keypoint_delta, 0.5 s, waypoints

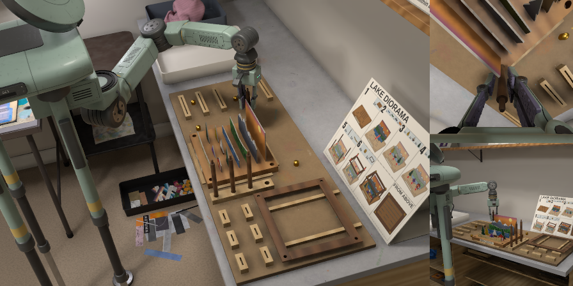R 29 1001 1436, 0 100 0, -87 0 50, 24. Base. Camera 1126, -6 63 77, 100 9 0

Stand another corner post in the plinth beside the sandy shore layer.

R499415500500501500500501500 B500500500
